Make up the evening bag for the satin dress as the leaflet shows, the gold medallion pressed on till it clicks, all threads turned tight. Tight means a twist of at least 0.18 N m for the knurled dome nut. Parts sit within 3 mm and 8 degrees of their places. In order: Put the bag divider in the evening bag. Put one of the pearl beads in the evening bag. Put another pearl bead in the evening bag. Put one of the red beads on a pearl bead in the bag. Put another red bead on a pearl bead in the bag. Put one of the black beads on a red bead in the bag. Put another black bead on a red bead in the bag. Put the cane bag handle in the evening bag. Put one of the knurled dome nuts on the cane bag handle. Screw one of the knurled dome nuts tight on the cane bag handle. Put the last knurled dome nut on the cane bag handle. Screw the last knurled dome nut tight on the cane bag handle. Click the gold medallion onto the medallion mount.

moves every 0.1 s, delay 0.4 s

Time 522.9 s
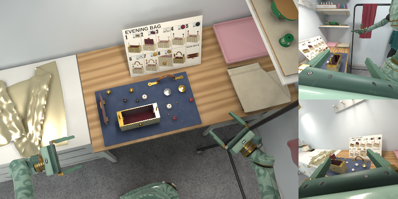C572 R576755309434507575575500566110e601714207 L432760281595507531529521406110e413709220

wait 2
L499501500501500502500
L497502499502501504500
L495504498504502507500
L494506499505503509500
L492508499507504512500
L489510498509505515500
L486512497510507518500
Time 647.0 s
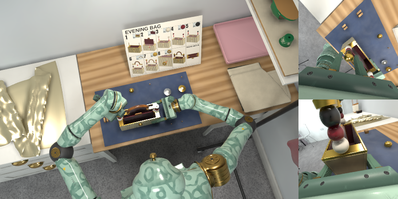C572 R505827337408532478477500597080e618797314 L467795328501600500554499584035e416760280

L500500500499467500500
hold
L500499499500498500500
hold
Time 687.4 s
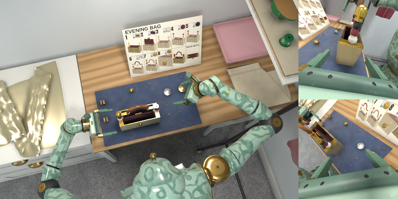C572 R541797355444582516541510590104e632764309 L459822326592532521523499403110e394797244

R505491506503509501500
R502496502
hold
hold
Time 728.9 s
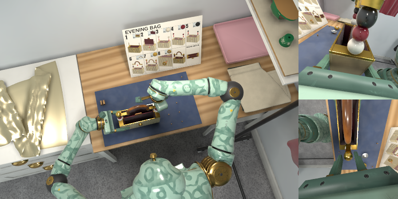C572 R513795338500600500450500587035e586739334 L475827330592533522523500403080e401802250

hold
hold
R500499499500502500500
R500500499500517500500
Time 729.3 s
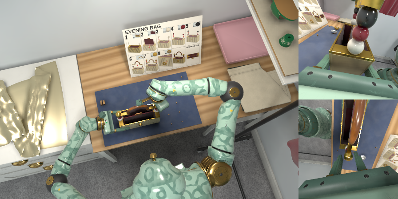C572 R513795338500600500443500582030e586739334 L475827330592533522523500403080e401802250

R500500499500536500500
R500500499500547499500
R500500499500550499500
R500500499500550500500
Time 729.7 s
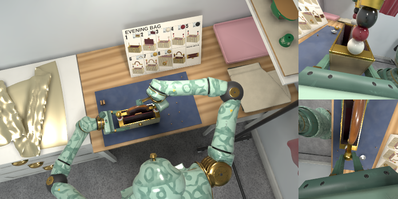C572 R513795338500600500446500584025e586739334 L475827330592533522523500403080e401802250

R500500499500550500500
R500500499500551500500
R500500499500551500500e499503501
R500500499500551500500
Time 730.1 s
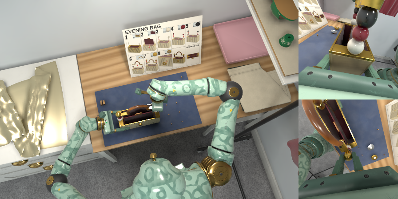C572 R513795338500600500509500600025e585741335 L475827330592533522523500403080e401802250

R500500499500550499500
R500500500500547499500
R500500500500544499500
R500500500500539500500
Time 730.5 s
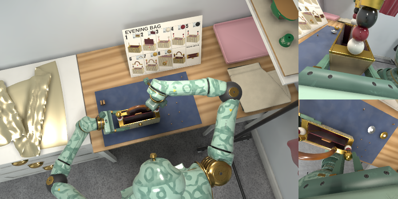C572 R513795338500600499574501568025e586743335 L475827330592533522523500403080e400802250

R501500499500534500500
R500500499500528500500
R500500499500523499500
R500500499500515499500
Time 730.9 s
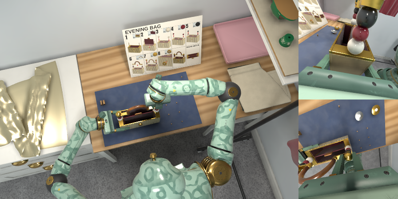C572 R513795338500600499600500508025e585745336 L475827330592533522523500403080e400802250

hold
hold
R500500499500500501515
hold
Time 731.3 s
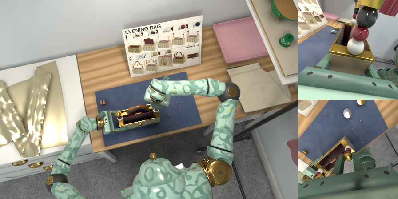C572 R513795338500600499596499472025e585747336 L475827330592533522523500403080e400802250

hold
hold
hold
hold
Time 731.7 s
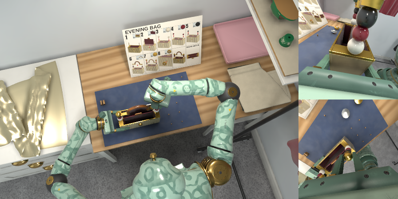C572 R513795338500600499595500470039e585747337 L475827330592533522523500403080e400802250

R501489500
R502479501501499500500
R506479506503494502500
R512486513506488504520
R516493518507485506500
R517497519508483506500
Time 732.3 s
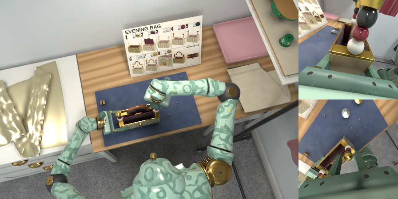C572 R513794338500600499595500469040e585746336 L475827330592533522523500403080e400802250

R517499518508483506500
R517499518508483506500
R517499518508483506500
R516499518508483506500
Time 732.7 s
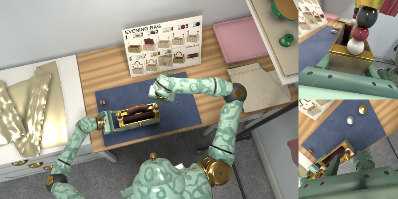C572 R517787343494600506598507484060e592744334 L475827330592533522523500403080e400802250

R516499518508483506500
R517499518508483506500
R517499518508483507500
R516499518508483507500
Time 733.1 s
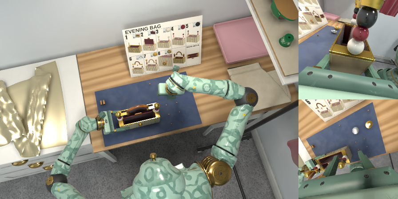C572 R524787351483598514598516510060e604747330 L475827330592533522523500403080e400802250

R517499518508483506500
R517498517509483506500
R516499516508483507500
R515500516508483507500
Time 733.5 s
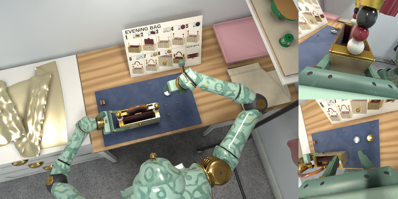C572 R531787359470594519591522536060e614751325 L475827330592533522523500403080e400802250

R515503516508483506500
R515505514508483506500
R514507513508483506500
R513510512508483507500
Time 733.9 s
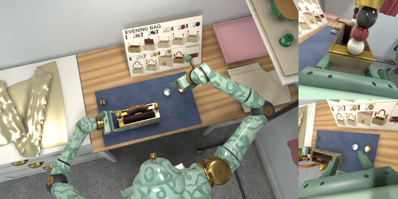C572 R538787366457588521577524560060e622756319 L475827330592533522523500403080e400802250

R512514511508483507500
R510519509508483506500
R508526507509483506500
R506532505509483507500
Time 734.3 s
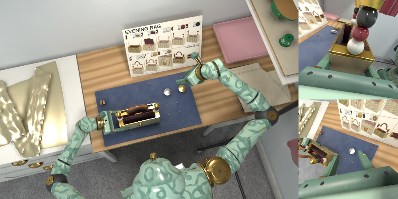C572 R544789373444581518557522579060e627759315 L475827330592533522523500403080e400802250

R504540502508483507500
R501548499508483506500
R499552497508483506500e492513508
R499547497508485505500
